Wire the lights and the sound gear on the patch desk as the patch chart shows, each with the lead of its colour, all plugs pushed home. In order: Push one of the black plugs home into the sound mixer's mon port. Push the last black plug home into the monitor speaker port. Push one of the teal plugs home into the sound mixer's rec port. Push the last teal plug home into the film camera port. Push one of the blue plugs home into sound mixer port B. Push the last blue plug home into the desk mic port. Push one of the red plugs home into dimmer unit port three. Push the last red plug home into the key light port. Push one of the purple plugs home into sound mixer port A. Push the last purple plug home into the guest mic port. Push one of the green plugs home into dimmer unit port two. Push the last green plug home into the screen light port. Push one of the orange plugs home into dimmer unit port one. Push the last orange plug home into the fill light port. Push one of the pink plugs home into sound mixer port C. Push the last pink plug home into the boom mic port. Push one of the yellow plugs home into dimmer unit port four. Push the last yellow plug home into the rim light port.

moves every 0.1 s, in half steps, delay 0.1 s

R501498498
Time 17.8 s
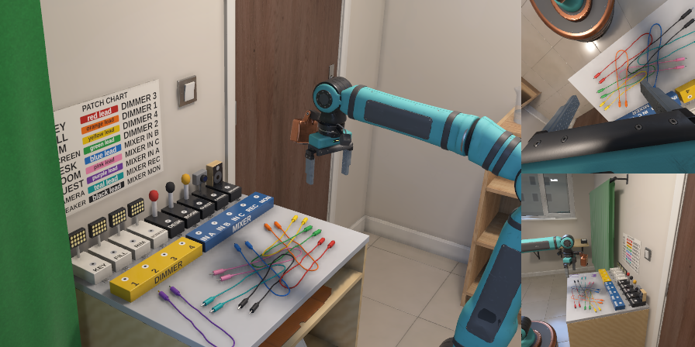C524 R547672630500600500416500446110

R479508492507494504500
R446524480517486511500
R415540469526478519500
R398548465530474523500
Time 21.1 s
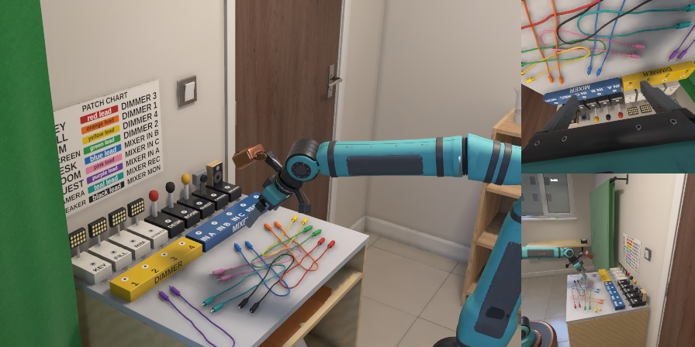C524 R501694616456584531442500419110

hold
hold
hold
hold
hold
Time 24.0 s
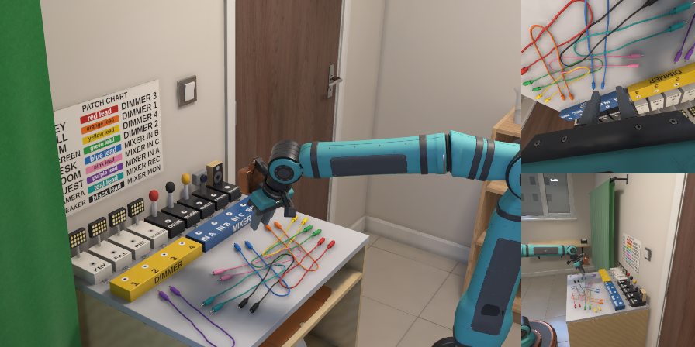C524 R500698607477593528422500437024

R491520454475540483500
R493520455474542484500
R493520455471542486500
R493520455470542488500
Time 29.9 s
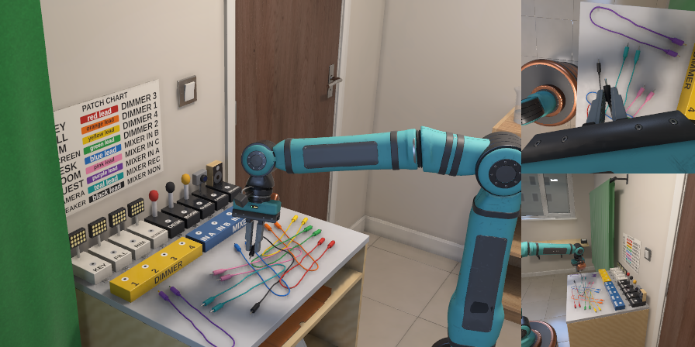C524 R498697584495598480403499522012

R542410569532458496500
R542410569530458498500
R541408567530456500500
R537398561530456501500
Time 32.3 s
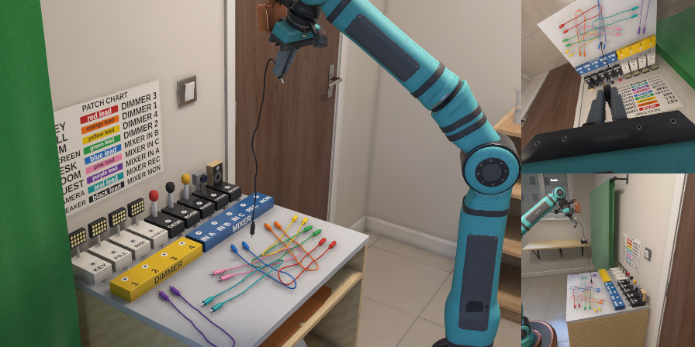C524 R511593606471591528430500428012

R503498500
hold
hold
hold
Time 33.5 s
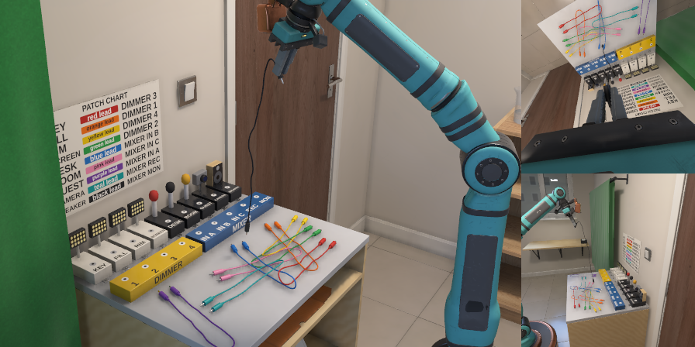C524 R510593606471591528430500428012

hold
hold
hold
hold
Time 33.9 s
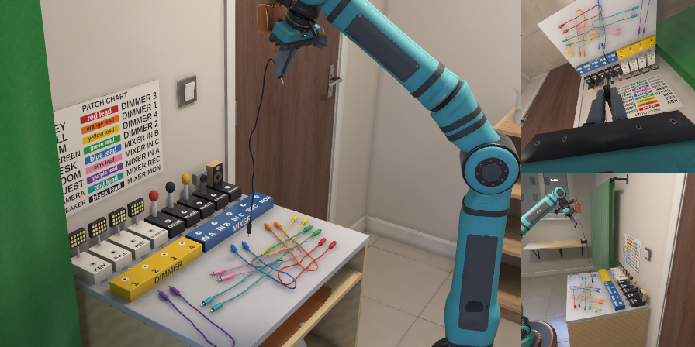C524 R510593606471591528430500428012

hold
hold
hold
hold
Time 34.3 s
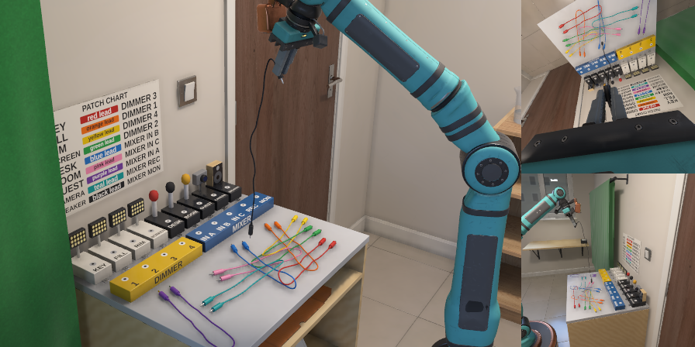C524 R510593606471591528430500428012

hold
hold
hold
hold
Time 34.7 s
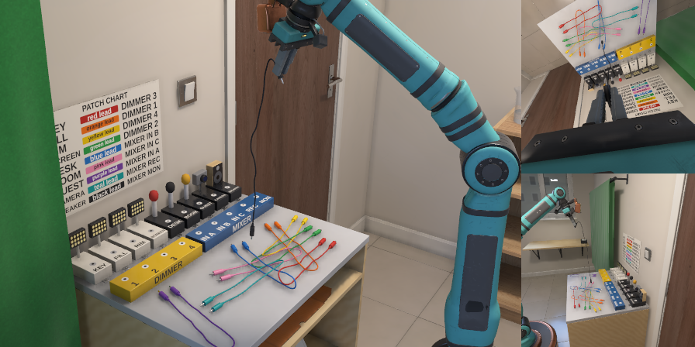C524 R510593606471591528430500428012

hold
hold
hold
hold
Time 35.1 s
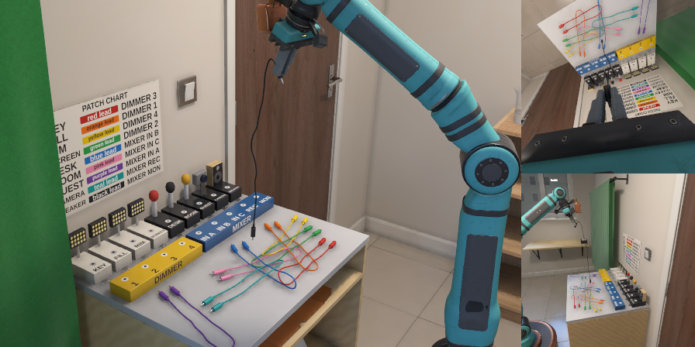C524 R510593606471591528430500428012

hold
hold
hold
hold
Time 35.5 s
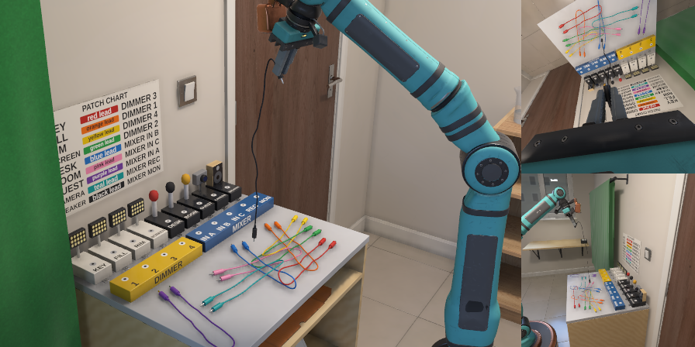C524 R510593606471591528430500428012

hold
hold
hold
hold
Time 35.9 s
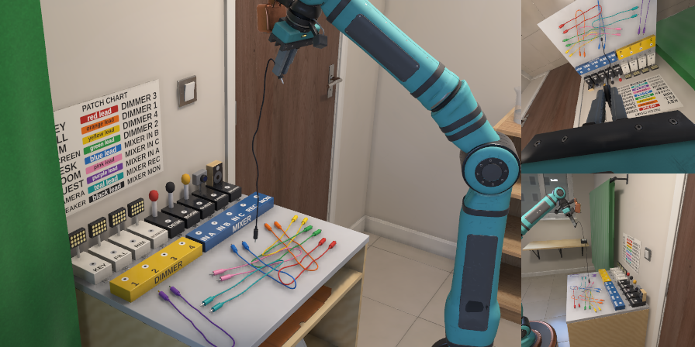C524 R510593606471591528430500428012

hold
hold
hold
hold
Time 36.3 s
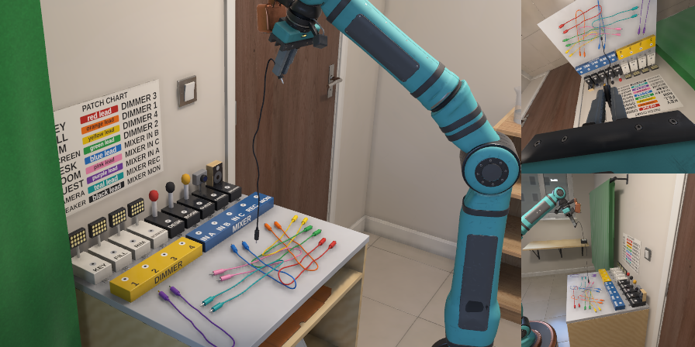C524 R510593606471591528430500428012

hold
hold
hold
hold
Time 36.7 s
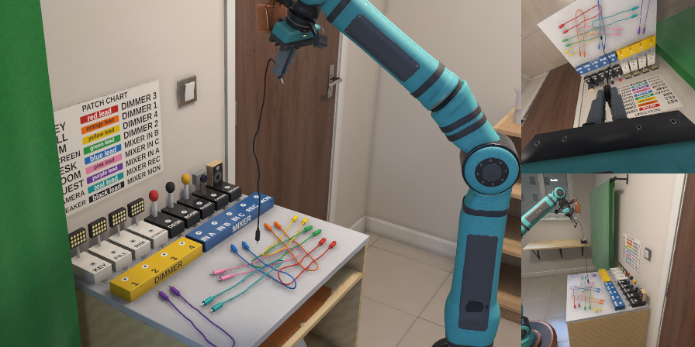C524 R510593606471591528430500428012

hold
hold
hold
hold
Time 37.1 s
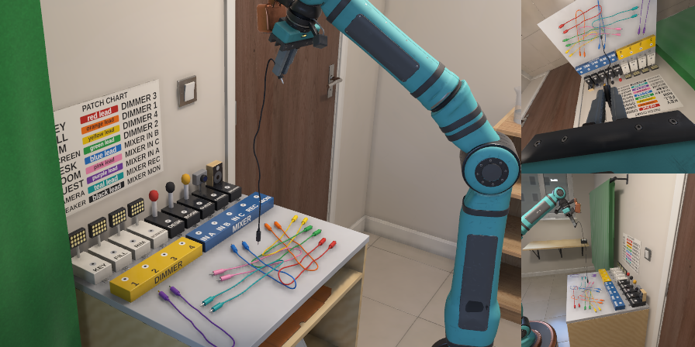C524 R510593606471591528430500428012

hold
hold
hold
hold
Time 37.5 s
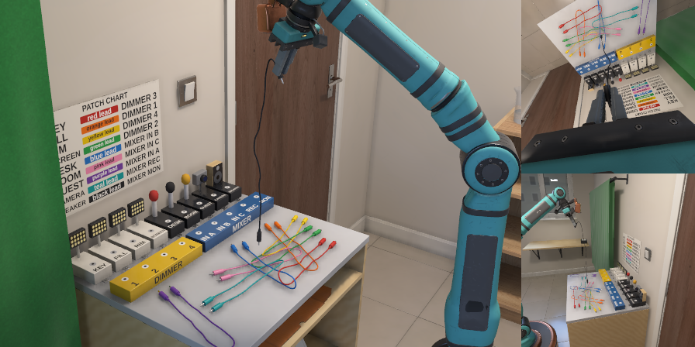C524 R510593606471591528430500428012

hold
hold
hold
hold
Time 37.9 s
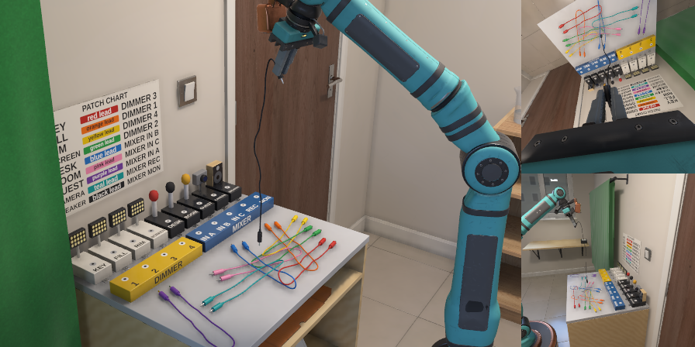C524 R510593606471591528430500428012

hold
hold
hold
hold
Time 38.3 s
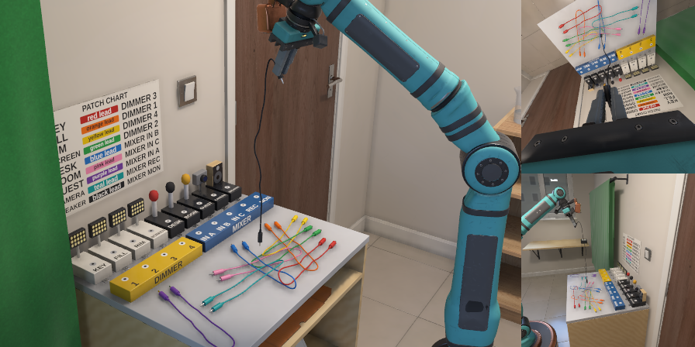C524 R510593606471591528430500428012

R480502503
R455506508
R418512513
R392518518
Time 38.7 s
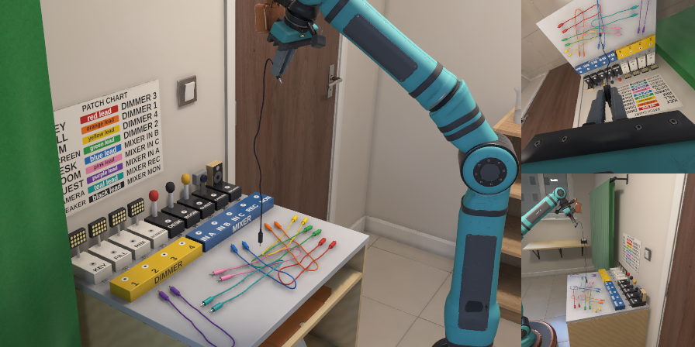C524 R506594607471591528430500428012

R389518518501500501500
R399516517
R421512513
R445506509
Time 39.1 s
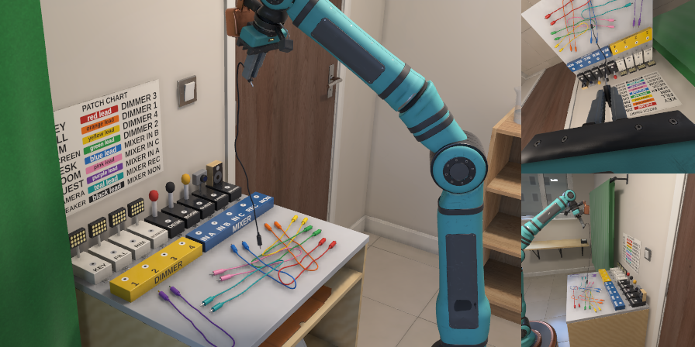C524 R489597610471591528430500428012

R466504505
hold
hold
hold
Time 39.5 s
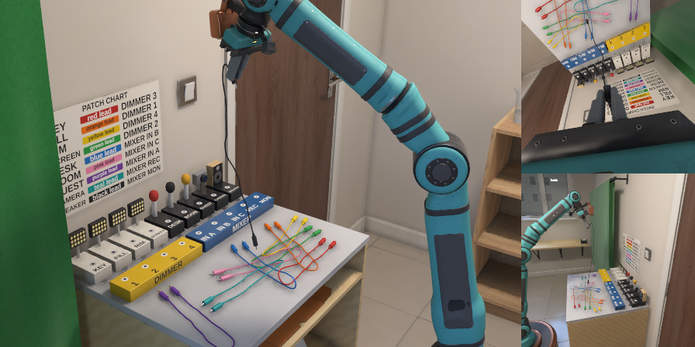C524 R483598611471591529430500428012

hold
hold
hold
hold
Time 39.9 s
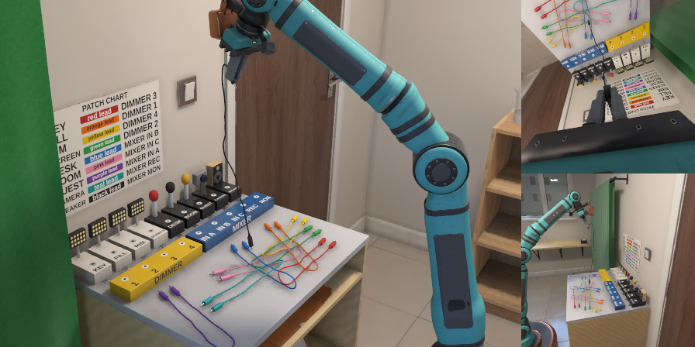C524 R483598611471591529430500428012

hold
hold
hold
hold
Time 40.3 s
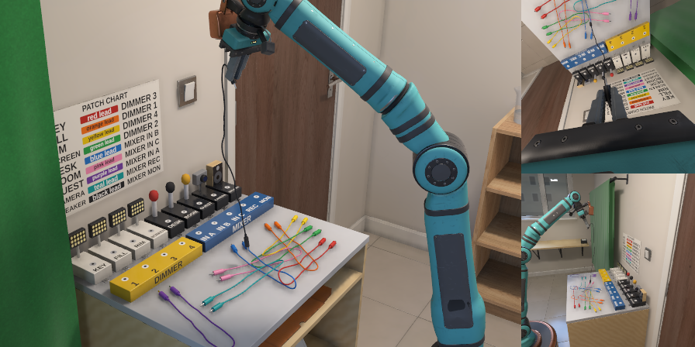C524 R483598611471591529430500428012

hold
hold
hold
hold
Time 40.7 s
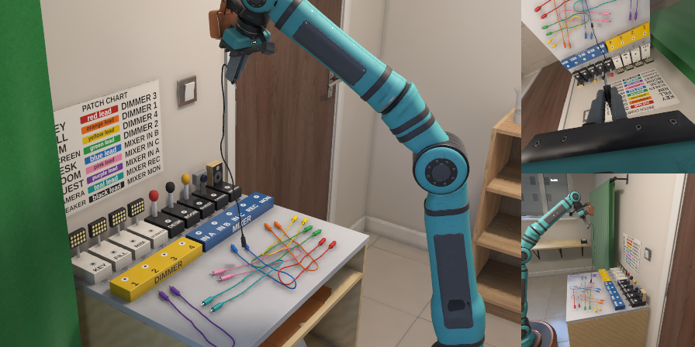C524 R483598611471591529430500428012

hold
hold
hold
hold
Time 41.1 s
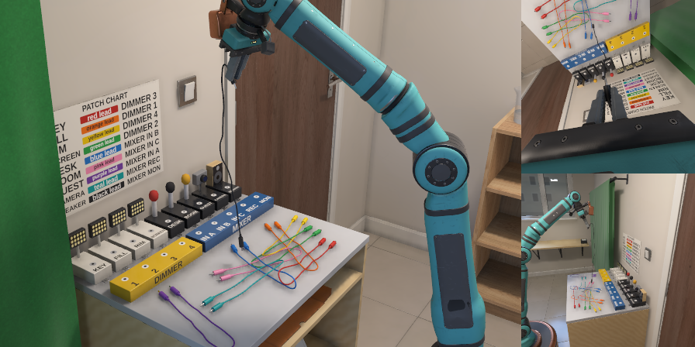C524 R483598611471591529430500428012

hold
hold
hold
hold
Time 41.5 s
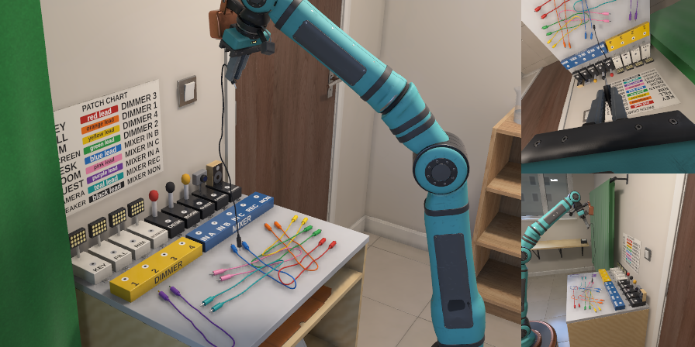C524 R483598611471591529430500428012

hold
hold
hold
hold
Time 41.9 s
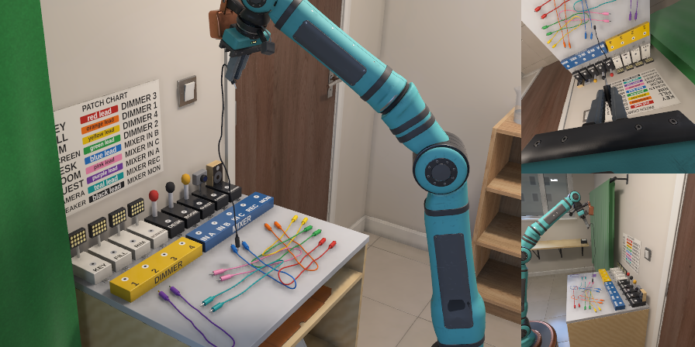C524 R483598611471591529430500428012

hold
hold
hold
hold
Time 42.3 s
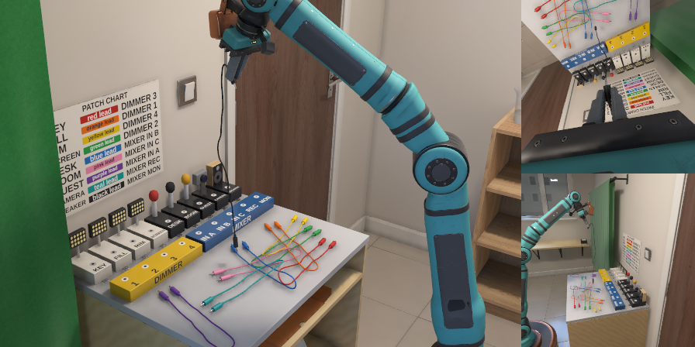C524 R483598611471591529430500428012

hold
hold
hold
hold
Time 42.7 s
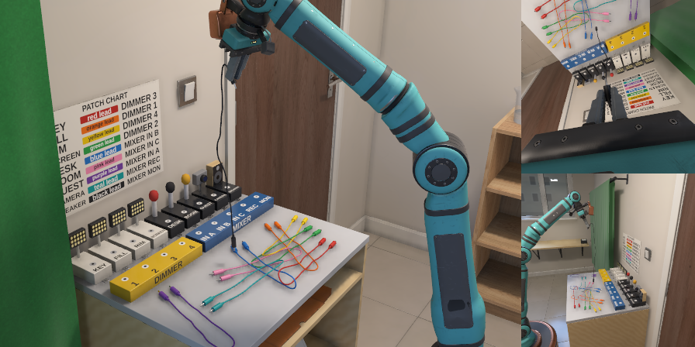C524 R483598611471591529430500428012

hold
hold
hold
hold
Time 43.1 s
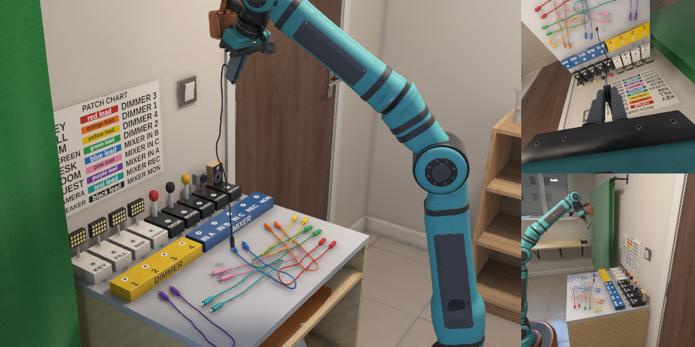C524 R483598611471591529430500428012

hold
hold
hold
hold
